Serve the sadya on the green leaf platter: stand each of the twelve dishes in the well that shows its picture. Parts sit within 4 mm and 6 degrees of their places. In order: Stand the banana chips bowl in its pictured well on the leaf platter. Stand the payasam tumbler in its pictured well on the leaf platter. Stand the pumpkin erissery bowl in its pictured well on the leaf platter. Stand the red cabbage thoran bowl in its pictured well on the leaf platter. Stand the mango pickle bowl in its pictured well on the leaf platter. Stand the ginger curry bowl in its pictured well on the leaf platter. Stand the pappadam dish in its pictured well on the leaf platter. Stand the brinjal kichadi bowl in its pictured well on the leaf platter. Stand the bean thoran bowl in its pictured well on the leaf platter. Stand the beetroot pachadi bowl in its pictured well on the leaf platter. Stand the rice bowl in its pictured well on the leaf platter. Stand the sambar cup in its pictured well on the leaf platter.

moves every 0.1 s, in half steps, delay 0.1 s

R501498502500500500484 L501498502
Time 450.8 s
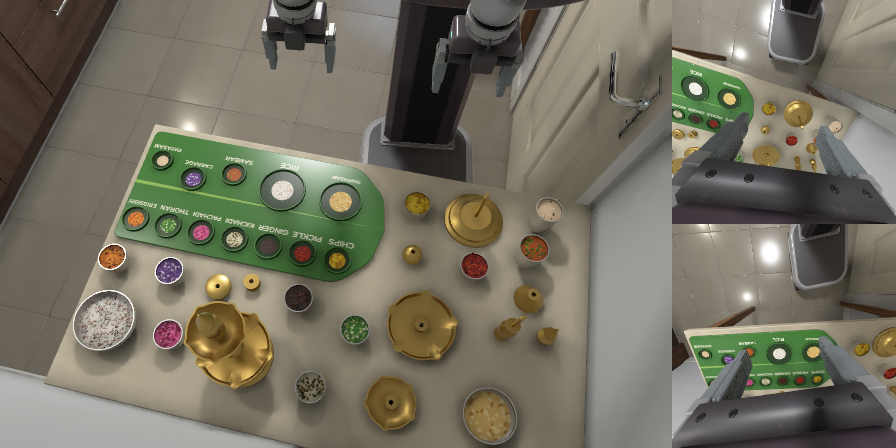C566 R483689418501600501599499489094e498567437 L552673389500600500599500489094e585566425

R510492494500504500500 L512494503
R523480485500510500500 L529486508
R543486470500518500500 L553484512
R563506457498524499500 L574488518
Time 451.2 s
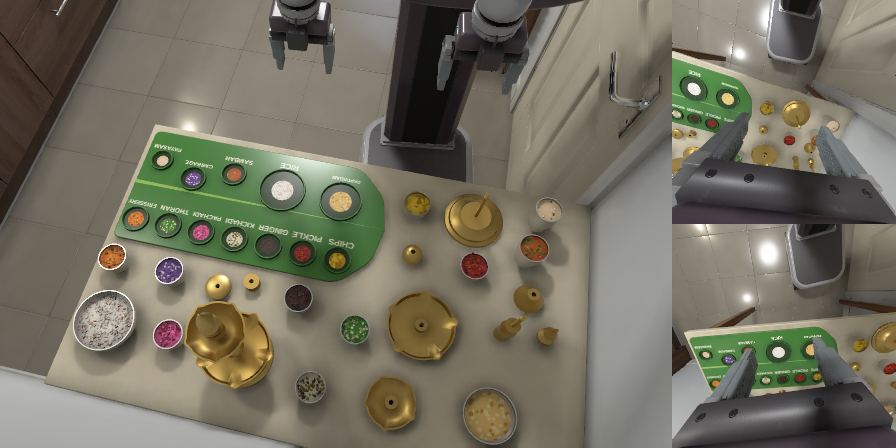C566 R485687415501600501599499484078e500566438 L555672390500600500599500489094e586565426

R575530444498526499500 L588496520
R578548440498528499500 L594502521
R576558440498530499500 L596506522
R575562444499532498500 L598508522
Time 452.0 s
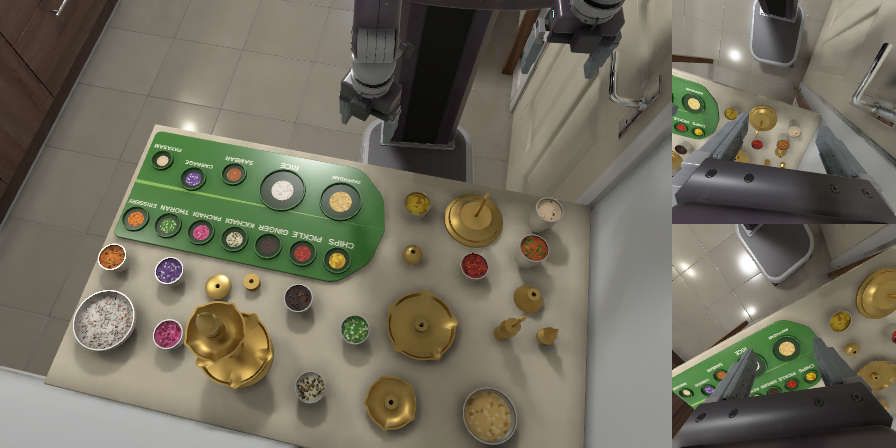C566 R514707392499600501584501445078e514582412 L593673398499600500599501489094e605558435

R567572450497530497500 L570504517
R567572450499530498500 L552500514
R565574451498532499500 L528500510
R566576449498532499500 L513500506
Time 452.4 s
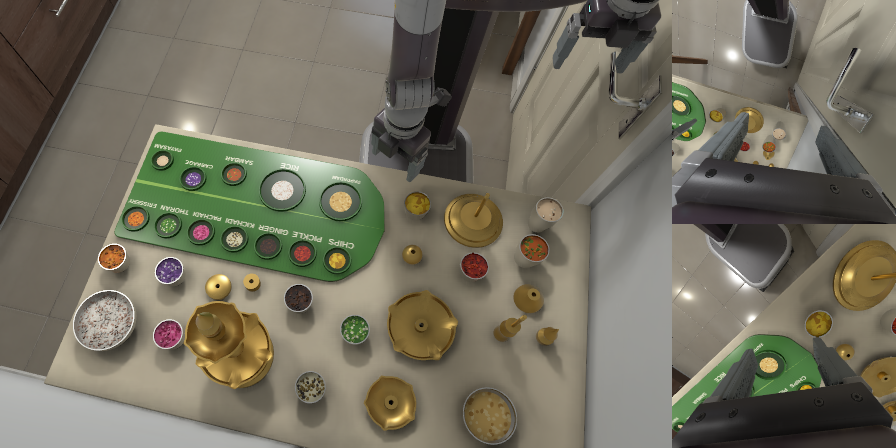C566 R528722381500600501569501428078e525597401 L606674401499600500599501489094e610558438

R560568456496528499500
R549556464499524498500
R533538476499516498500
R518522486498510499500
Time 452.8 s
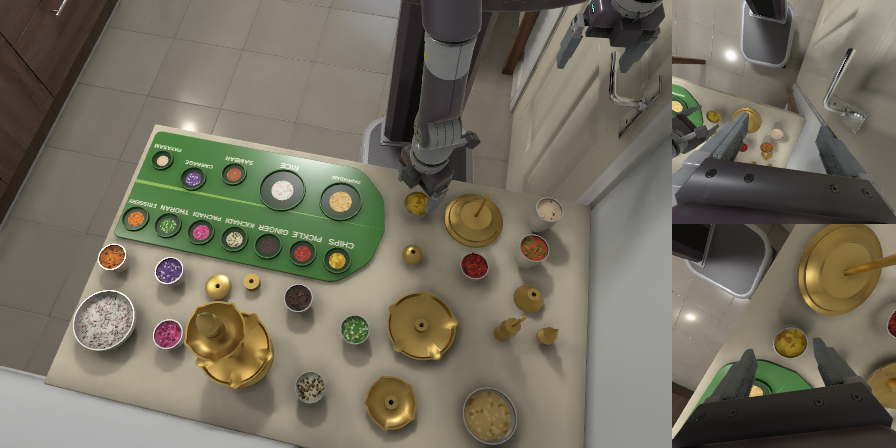C566 R539736372499600501554501416078e534612395 L607674401500600500599500489094e611558439

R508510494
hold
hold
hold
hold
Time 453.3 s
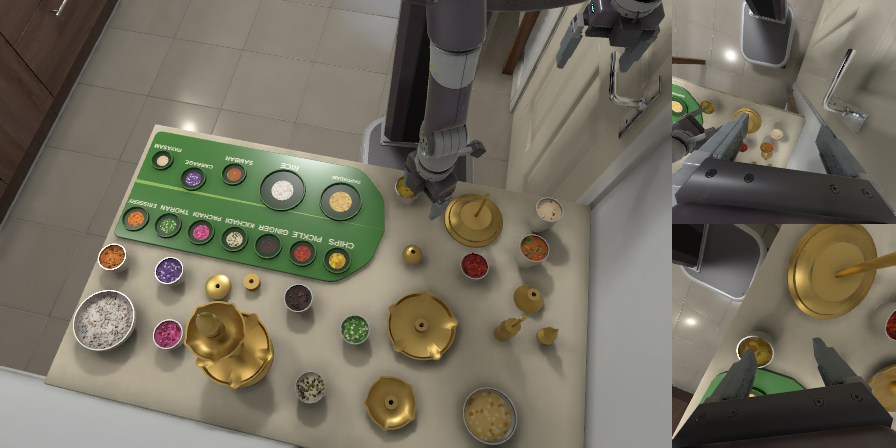C566 R541738371499600500552501415078e536616394 L607674401500600500599500489094e610558438

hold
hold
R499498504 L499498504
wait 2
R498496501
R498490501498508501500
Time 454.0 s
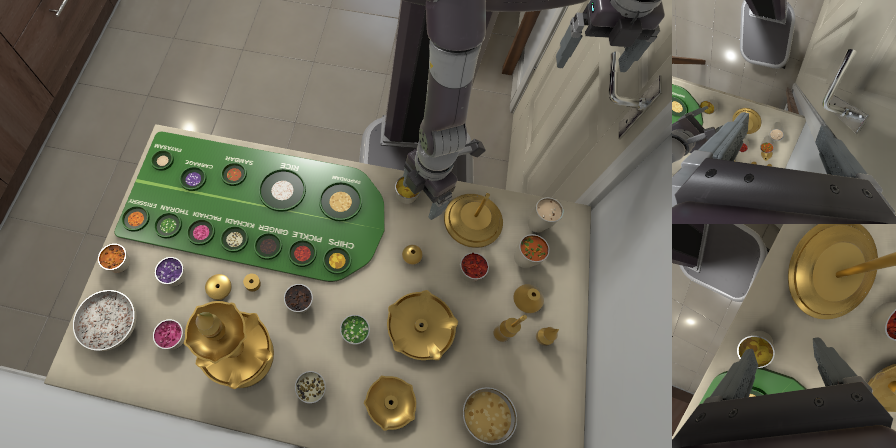C566 R541738371499600500552501415078e536615395 L607674402500600500599500489094e610558439

R498482501497514503500
R496476507496522507500
R491474512495528509500
R484484521495532511500
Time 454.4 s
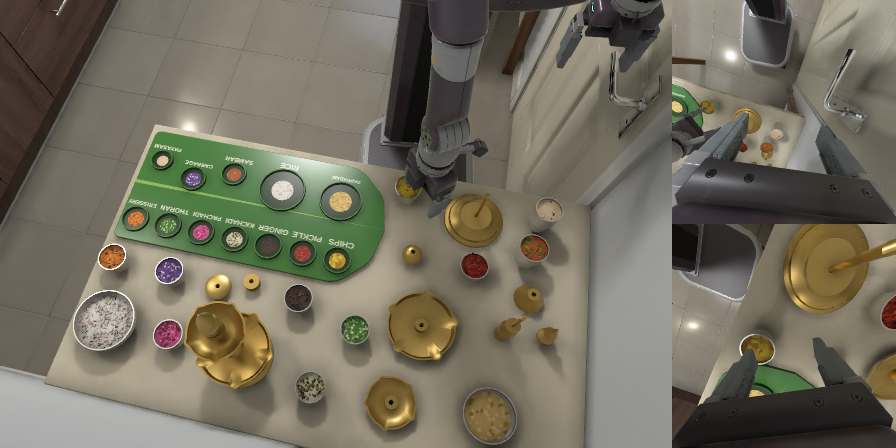C566 R540735372497600499544500410078e537613396 L607674402500600500599500489094e610558439

R480498528495534511500
R479510532496536514500
R480514530496536514500
R483514524499530512500
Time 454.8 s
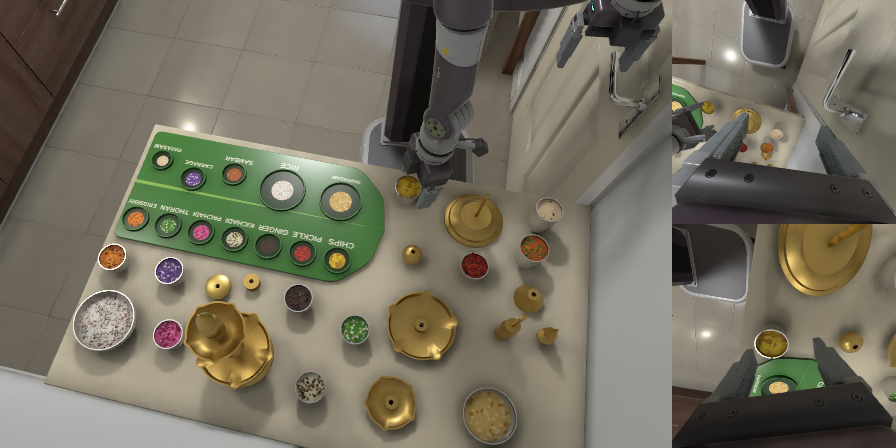C566 R536734376487599497522500402078e538612400 L607674402500600500599500489094e610558439

R487512519500524508500
R490508514498516506500
R495504509499508504500
hold
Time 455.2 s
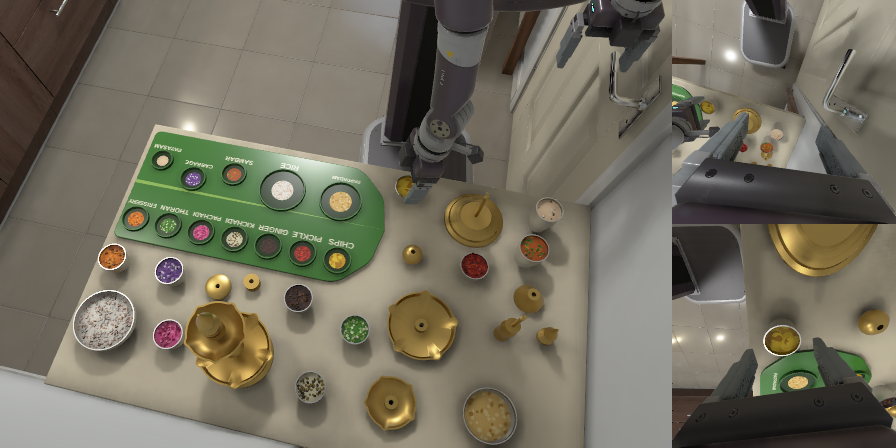C566 R533737380480598499504500400078e539615402 L607674401500600500599500489094e610558438

hold
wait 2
R498498501
hold
hold
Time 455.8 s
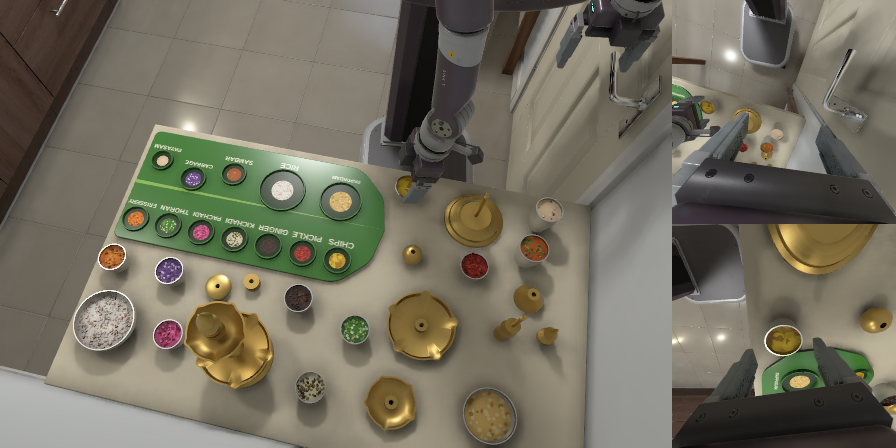C566 R533737380479598499503500400078e539615402 L607674402500600500599500489094e610558438

hold
R499514502500502500500
R498530501
R498540501
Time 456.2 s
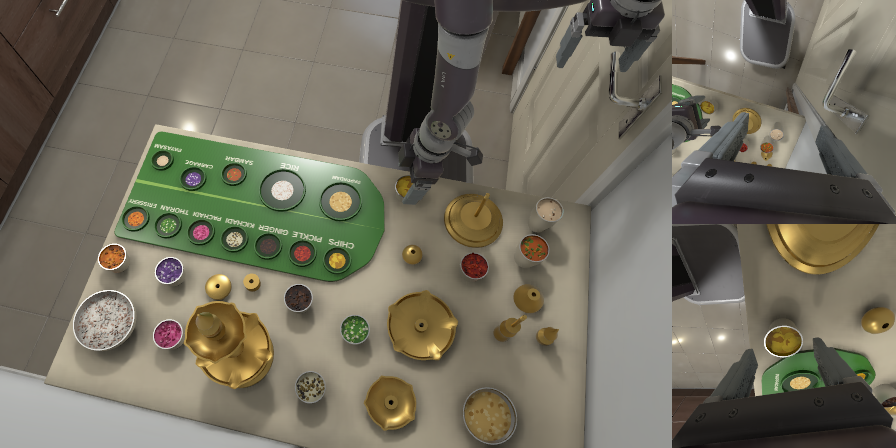C566 R533739381479598500502500400078e539616402 L607674402500600500599500489094e610558439

R498538501
R499528502
R499516502 L499498504
hold
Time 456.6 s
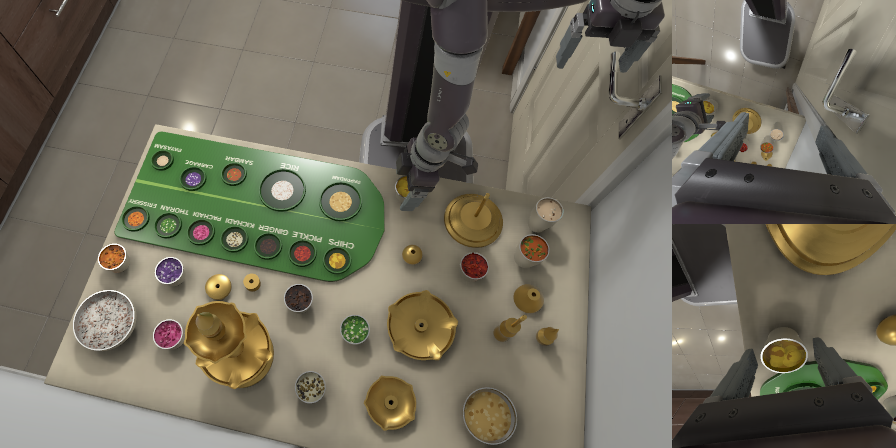C566 R533746380479598500502500400078e539624401 L607674402500600500599500489094e610558439

R499500502
hold
R499500502500500500466
hold
hold
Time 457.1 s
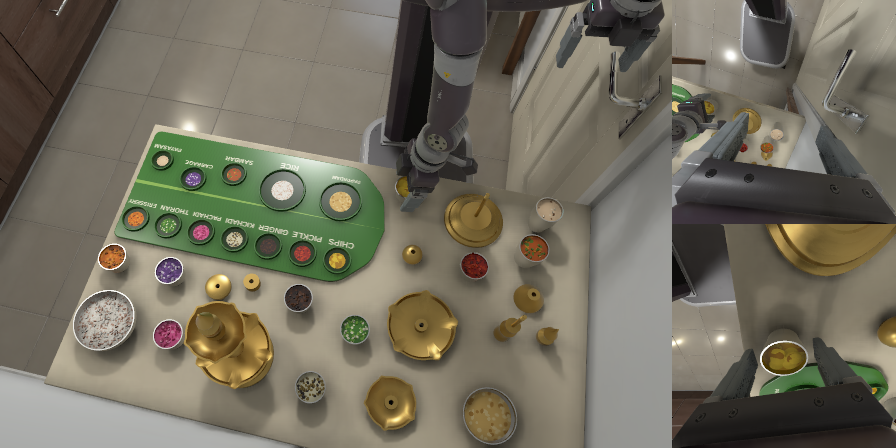C566 R533747380479598500502500400078e539625401 L607674402500600500599500489094e610558439

R499498502
R499494502
R498476499
R493458494
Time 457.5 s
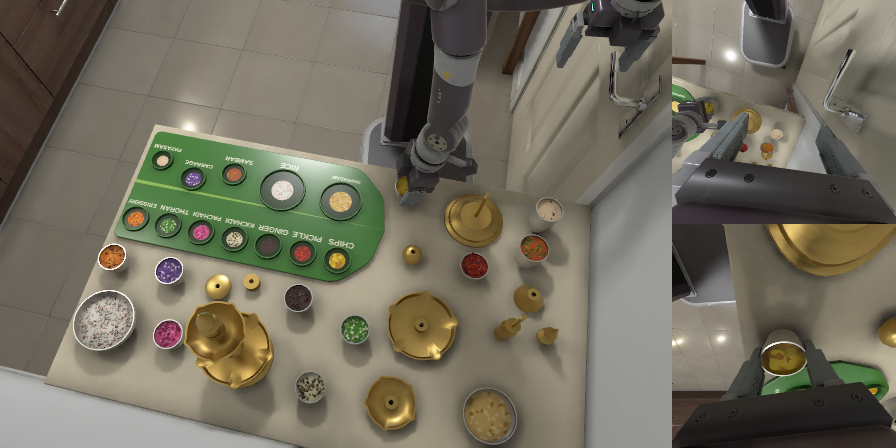C566 R533747380479598500502500400054e539624401 L607674402500600500599500489094e610558439

R472456472
R449464451
R431476432
R425484424
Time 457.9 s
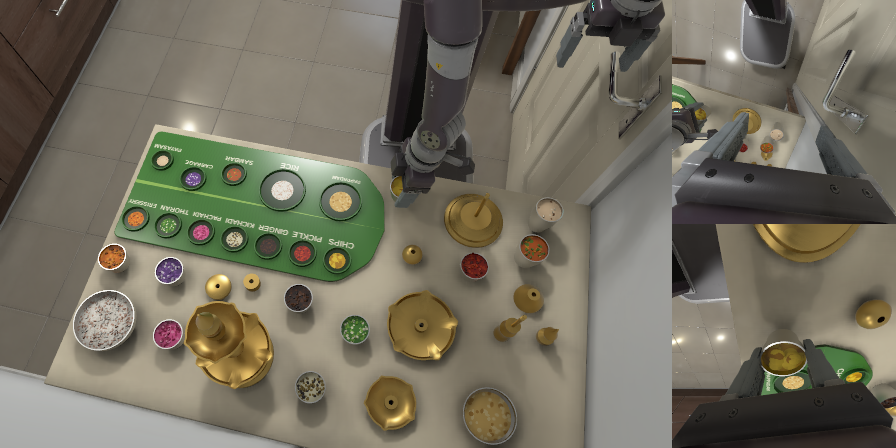C566 R528739375480598500502500400054e534618399 L607674402500600500599500489094e610558439

R424488421
R423490423498500501500
R423490423
R425490424
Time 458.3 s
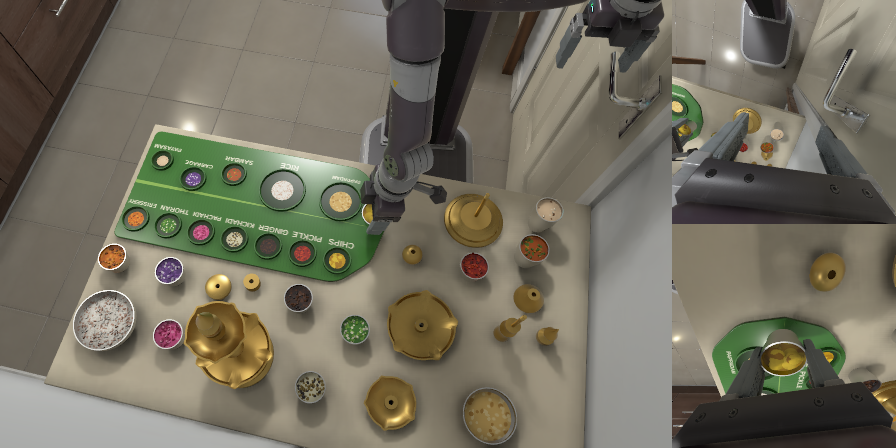C566 R512737359480598500502501400054e523620393 L606674402500600500599500489094e611558439

R435490433 L499498502
R448492447
R467494468
R484496483
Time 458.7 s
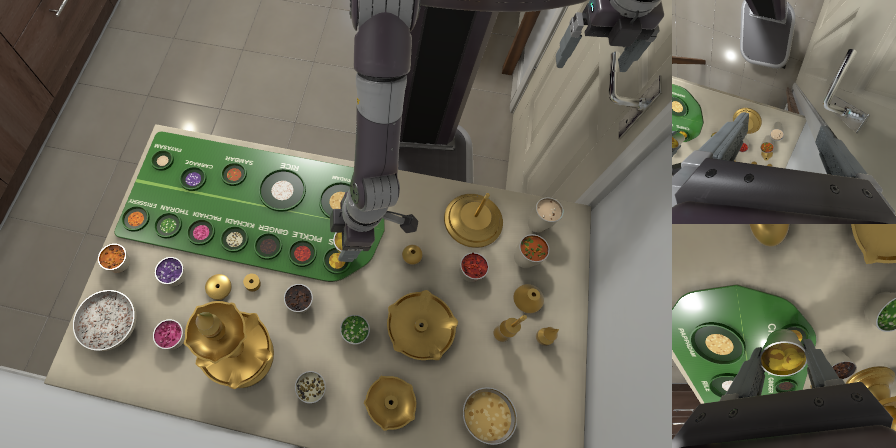C566 R499735345481598500502500400054e514626390 L606674401500600500599500489094e611558439

R493498494
R498498499499500502500
hold
hold
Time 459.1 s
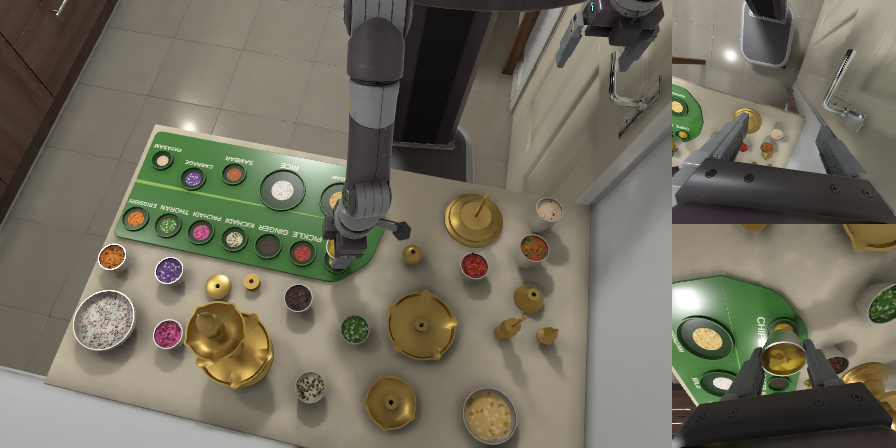C566 R497735343480598500502500400054e513628390 L606674402500600500599500489094e610558439

hold
R496514501
R489530501
R487540501
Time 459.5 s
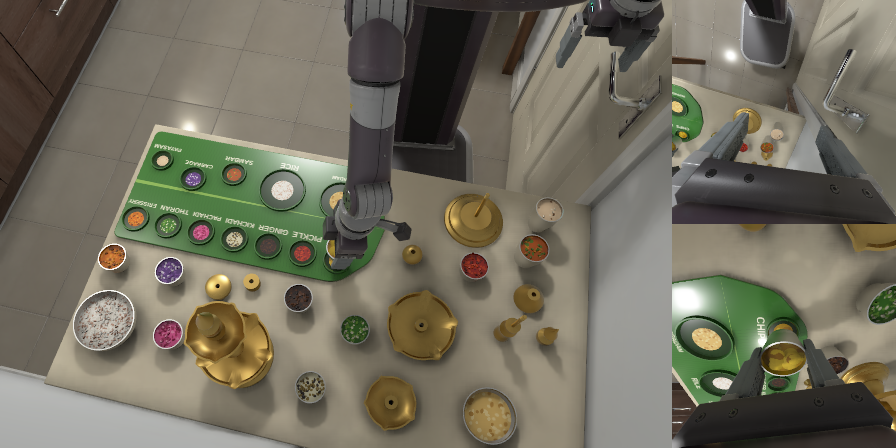C566 R497736342479598500502500400054e513629389 L606674402500600500599500489094e610558439

R492536500
R498528501
R499518502
R501508502
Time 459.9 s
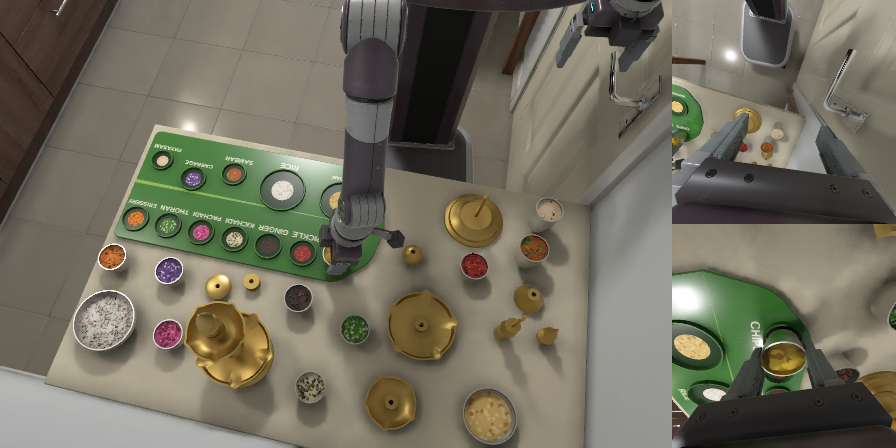C566 R495744342480598500502500400054e512637389 L606674401500600500599500489094e611558439

R501502502500500500516
hold
hold
R499498502
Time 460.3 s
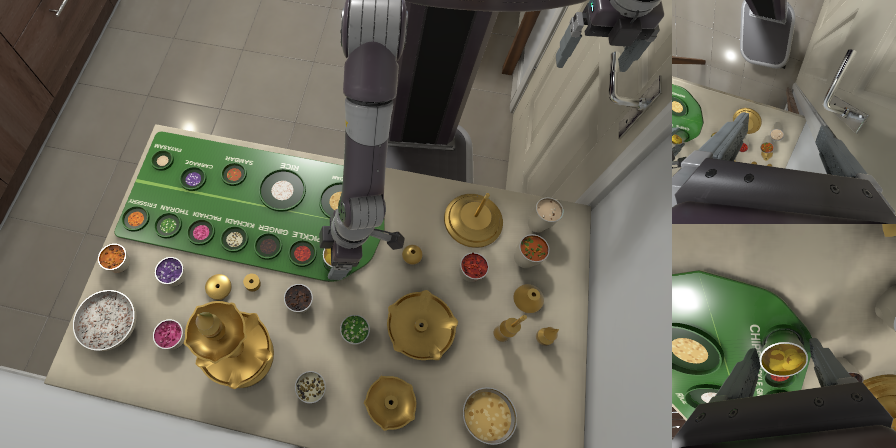C566 R495745342479598500502500400070e512638389 L606674402500600500599500489094e611558439

hold
hold
R499474502
R506450502
R531438506499498496500
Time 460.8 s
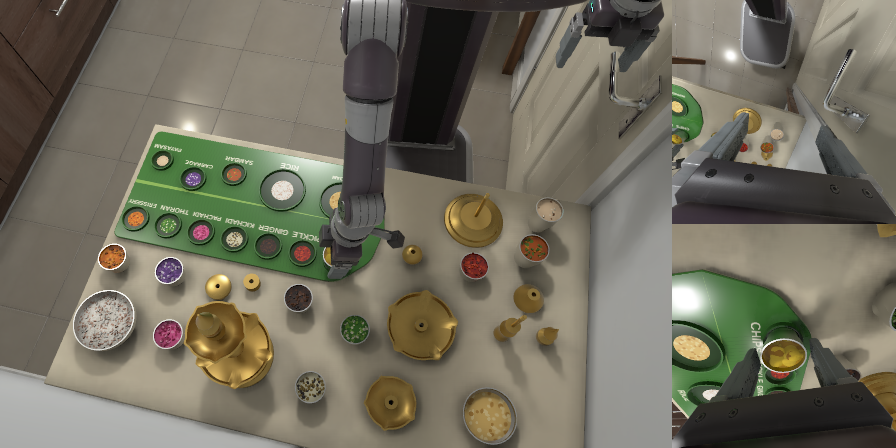C566 R495742342479598500502500400070e512636389 L606674402500600500599500489094e611558439

R561438512501496490500
R589442516500494485500
R604452520500492484500
R612454522503492482500
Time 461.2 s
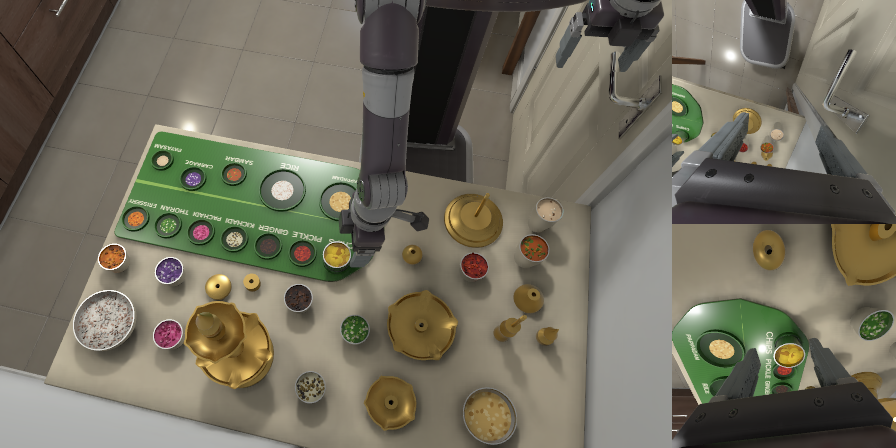C566 R508730344486599498505499400070e516623390 L606674402500600500599500489094e610558439

R612454522503492482500
R613452520503492482500
R612452522503492482506
R612454522503492482500
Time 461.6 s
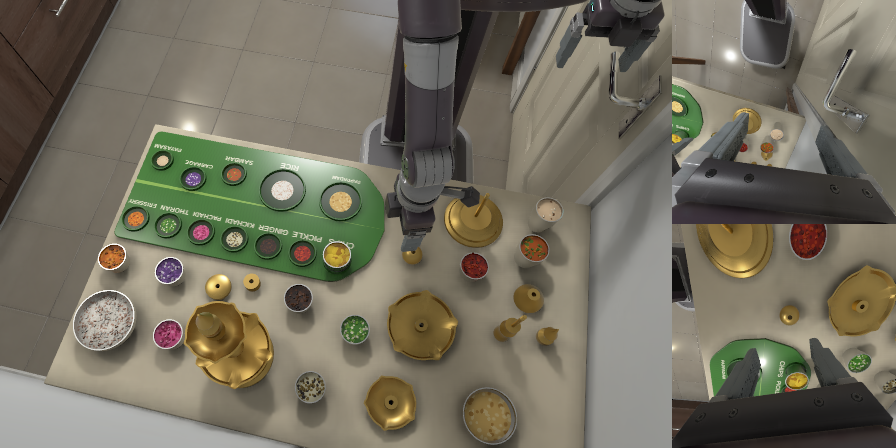C566 R531721348498600499511499401070e526612394 L607674402500600500599500489094e610558439

R614458523503492482500
R616466523505492483500
R618476524505492483500
R622490523503492482500
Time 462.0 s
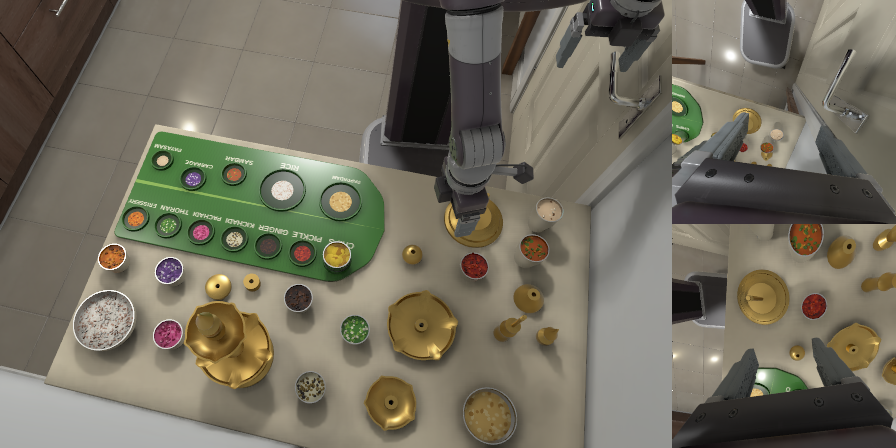C566 R554713353509600501517500401076e536606397 L607674402500600500599500489094e610558439

R620504524503492482500
R618520524503492482500
R615530525505492483500
R614540525505492481500
